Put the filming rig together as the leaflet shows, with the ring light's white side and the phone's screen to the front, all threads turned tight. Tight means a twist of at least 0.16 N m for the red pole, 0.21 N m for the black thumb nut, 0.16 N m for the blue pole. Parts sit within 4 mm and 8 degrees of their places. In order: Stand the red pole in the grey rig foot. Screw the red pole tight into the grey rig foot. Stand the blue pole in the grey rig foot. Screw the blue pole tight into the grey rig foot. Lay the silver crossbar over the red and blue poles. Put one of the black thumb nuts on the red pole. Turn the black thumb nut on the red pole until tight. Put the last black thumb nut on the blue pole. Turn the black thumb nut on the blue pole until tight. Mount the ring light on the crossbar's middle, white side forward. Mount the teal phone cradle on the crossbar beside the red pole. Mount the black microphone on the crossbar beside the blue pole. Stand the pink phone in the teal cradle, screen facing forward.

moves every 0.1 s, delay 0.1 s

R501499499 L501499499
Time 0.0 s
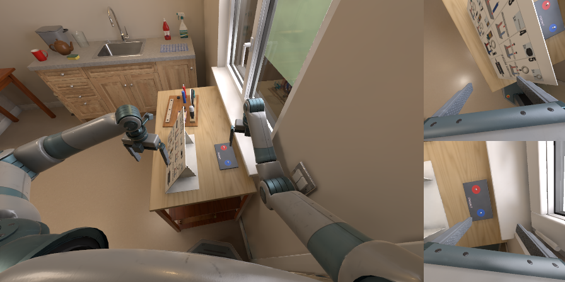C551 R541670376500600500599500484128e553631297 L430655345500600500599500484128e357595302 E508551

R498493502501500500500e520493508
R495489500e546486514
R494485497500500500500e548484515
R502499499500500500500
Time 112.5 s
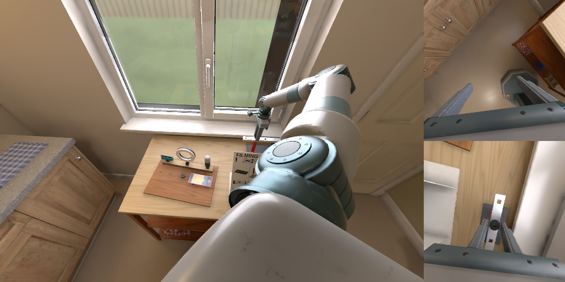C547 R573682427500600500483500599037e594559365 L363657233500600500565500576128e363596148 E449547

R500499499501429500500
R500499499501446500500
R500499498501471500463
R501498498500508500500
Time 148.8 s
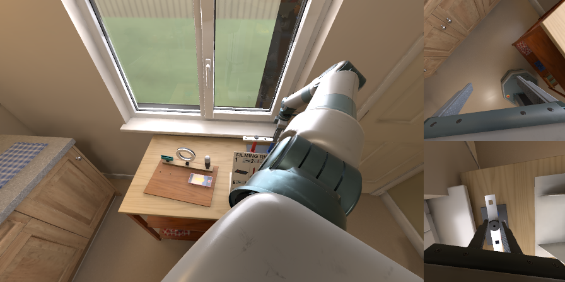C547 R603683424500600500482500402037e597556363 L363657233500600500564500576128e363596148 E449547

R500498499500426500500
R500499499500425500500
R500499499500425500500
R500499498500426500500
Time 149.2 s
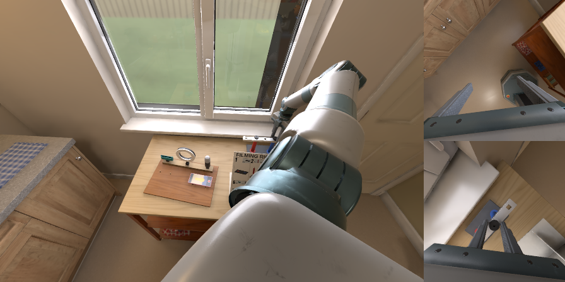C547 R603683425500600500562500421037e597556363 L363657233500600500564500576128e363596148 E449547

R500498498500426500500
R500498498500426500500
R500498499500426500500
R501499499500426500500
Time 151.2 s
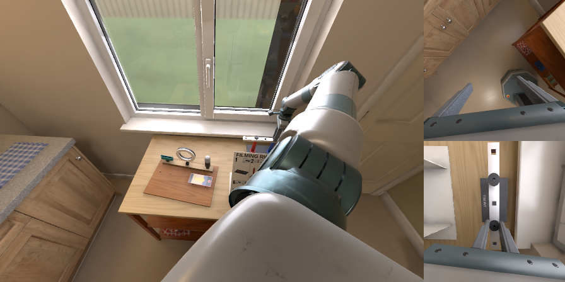C547 R603683424500600500545500589027e596556363 L363657233500600500565500576128e363596148 E449547

R500499498500575500500
R500499498500575500500
R500499498500575500500
R500499498500575500500
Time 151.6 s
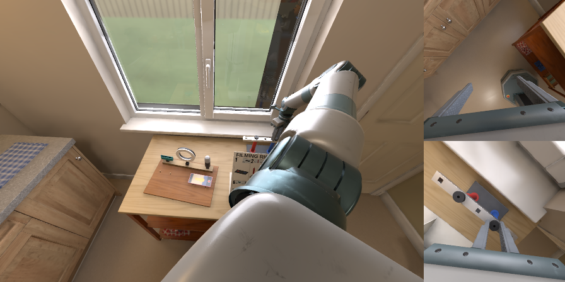C547 R603683424500600500597500525027e596556363 L363657233500600500565500576128e363596148 E449547

R500499498500574500500
R500499498500574500500
R500499498500575500500
R500499498500575500500
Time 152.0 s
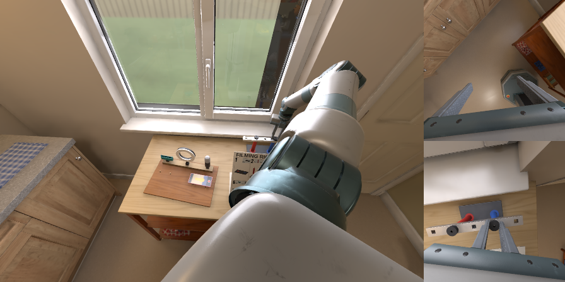C547 R603683425500600500583500444027e596556363 L363657233500600500564500576128e363596148 E449547

R500499498500575500500
R500499498500575500500
R500499498500575500500
R500499498500575500500
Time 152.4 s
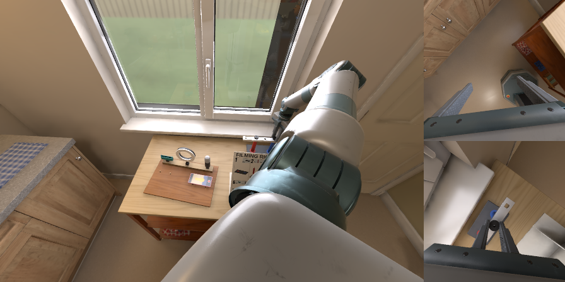C547 R603683425500600501512500401027e596556363 L363657233500600500564500576128e363596148 E449547

R500499498500575500500
R500499498500575500500
R500499498500575501500
R500499498500573501500
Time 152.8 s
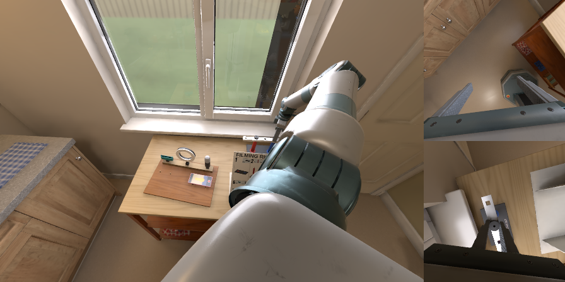C547 R603683424501600500434501425027e596556363 L363657233500600500564500576128e363596148 E449547

R500499498500555500500
R500499499500532500500
R500499499500513500500
hold
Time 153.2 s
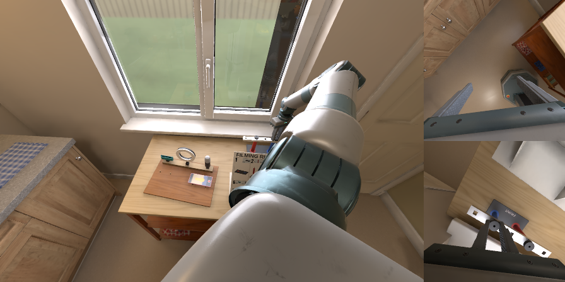C547 R603683424501600500403501474027e596556363 L363657233500600500565500576128e363596148 E449547

hold
hold
R500499499500499501510
R500499499500494501500
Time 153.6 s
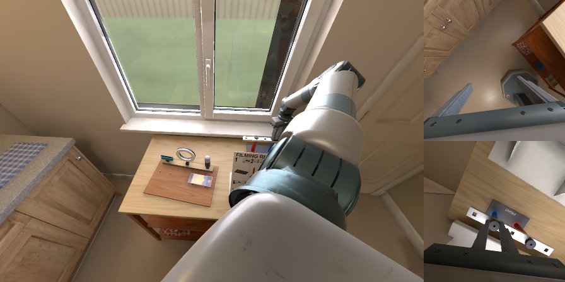C547 R603683425501600500403501476030e596556363 L363657233500600500565500576128e363596148 E449547

R500499498500474500500
R500498498500452500500
R500498498500434500500
R501498499500427500500
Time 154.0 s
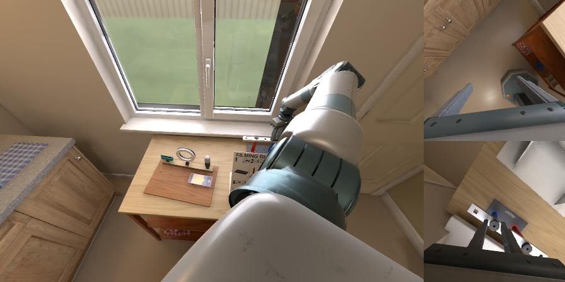C547 R603683424500600500416500446037e596556363 L363657233500600500565500576128e363596148 E449547

R501498499500425500500
R500499498500424500500
R500499498500424500500
R500499498500424500500
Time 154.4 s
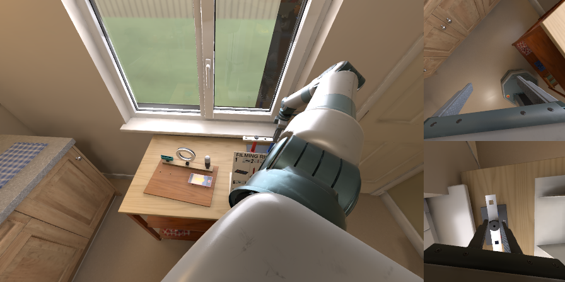C547 R603683424500600500485500401037e596556363 L363657233500600500564500576128e363596148 E449547

R500498499500425500500
R500498499500425501500
R500498499500424501500
R501499499500424500500
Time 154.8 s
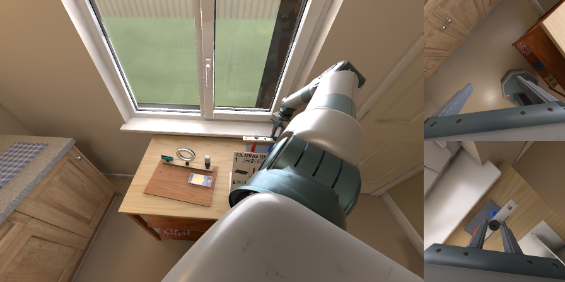C547 R603683424500600500565500424037e596556363 L363657233500600500565500576128e363596148 E449547

R500499498500424500500
R500499498500425500500
R500498498500425500500
R500498499500424500500
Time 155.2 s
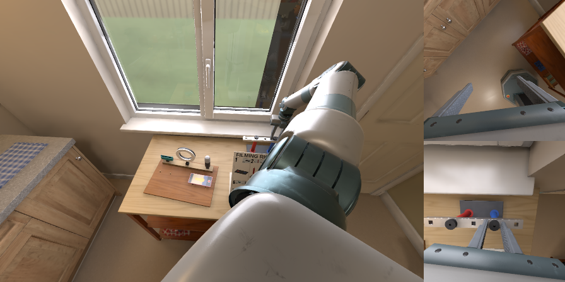C547 R603683424500600500600500499037e596557363 L363657233500600500565500576128e363596148 E449547

R500498499500424500500
R500499498500424500500
R501499498500424500500
R501499498500424500500
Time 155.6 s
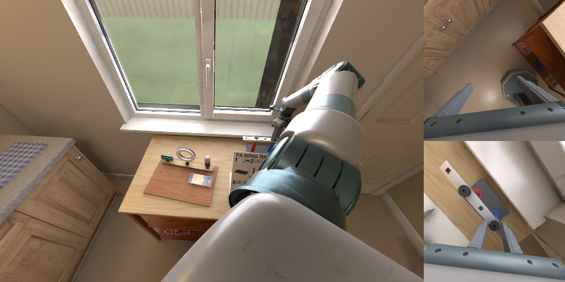C547 R603683424500600499566500575037e596557363 L363657233500600500565500576128e363596148 E449547

R501498499500425500500
R500499499500428501500
R500499499500447501500
R500499498501473501485
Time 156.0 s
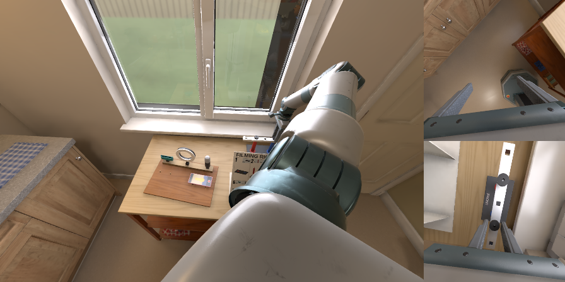C547 R603683424500600499488501599037e596557363 L363657233500600500565500576128e363596148 E449547

R500498498501511500500
R500498498501542500500
R500498498500562500500
R500498498500570500500
